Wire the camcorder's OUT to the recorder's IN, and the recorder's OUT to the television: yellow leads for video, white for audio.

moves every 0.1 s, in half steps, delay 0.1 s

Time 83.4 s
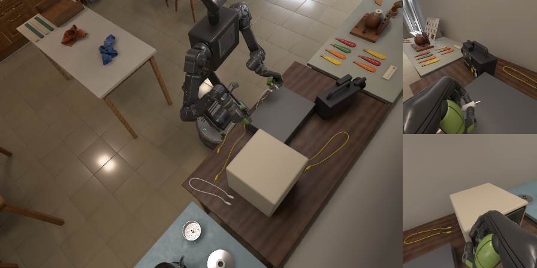C560 R533791440570571512517500402002t517534606i518559607m506543574r490540566l479539559e445816466 L578827510521582447407500462000t518464606i519444608m506455562r490457556l478459551e554832587

R498498500 B500549534
B500540529
B500529522
B501519514
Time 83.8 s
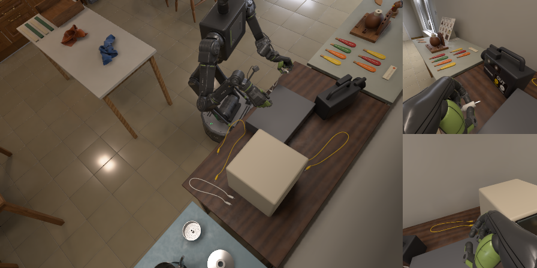C560 R556791460568571518526500403002t517534606i518559607m506543574r490540566l479539559e466816478 L594826534526582449411499454000t518464606i519444608m506455562r490457556l478459551e563832608

B501508506
B506499501
B517491501
B531486502
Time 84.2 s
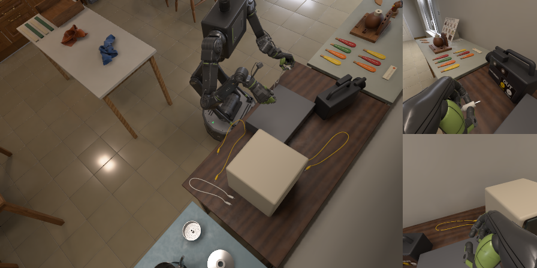C560 R559790460568571519527499404002t517534606i518559607m506543574r490540566l479539559e470816477 L597826534527582449412500453000t518464606i519444608m506455562r490457556l478459551e566832607

B541483503
B545481504
B544481504
B536485503
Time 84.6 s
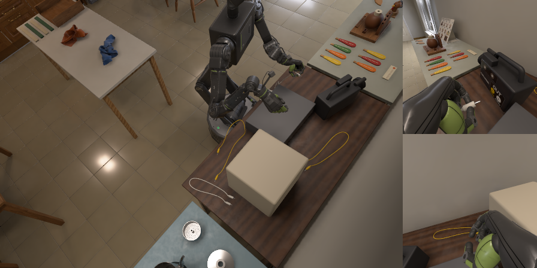C560 R575792442568571520528500404002t517534606i518559607m506543574r490540566l479539559e484816460 L612827517527582450412500452000t518464606i519444608m506455562r490457556l478459551e579832592

B524490502
B510496501
hold
hold
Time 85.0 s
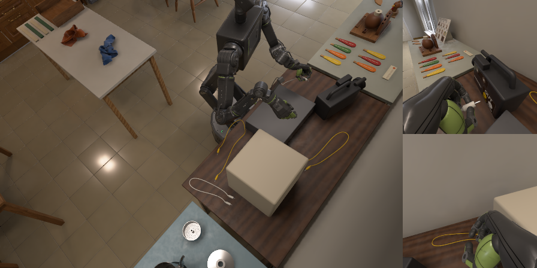C560 R579791438568571520529500404002t517534606i518559607m506543574r490540566l479539559e489816455 L616826513527582450412500452000t518464606i519444608m506455562r490457556l478459551e583832587

hold
hold
hold
hold
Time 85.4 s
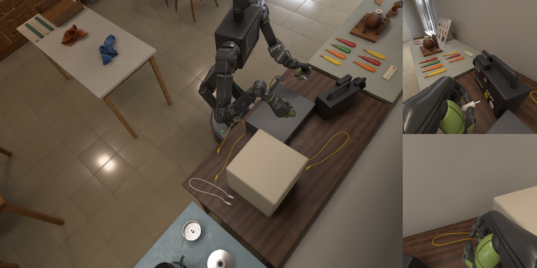C560 R579791438568571520529500404002t517534606i518559607m506543574r490540566l479539559e489816455 L616827513527582450412500452000t518464606i519444608m506455562r490457556l478459551e583832587

hold
hold
hold
hold
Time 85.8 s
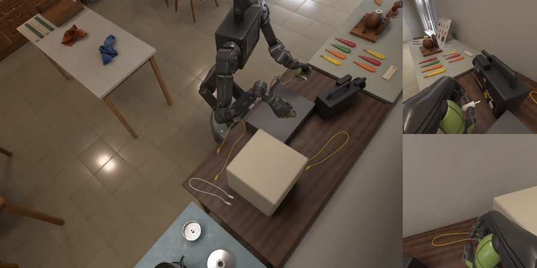C560 R579791438568571520529500404002t517534606i518559607m506543574r490540566l479539559e489816455 L615826513528582450412500452000t518464606i519444608m506455562r490457556l478459551e583832587

R524504514499494504500 L504508501502500502500
R551510526497488508500 L508518501501500504500
R571514537494482511500 L514530502503500509500
R586518547494478513500 L520542503504500511500
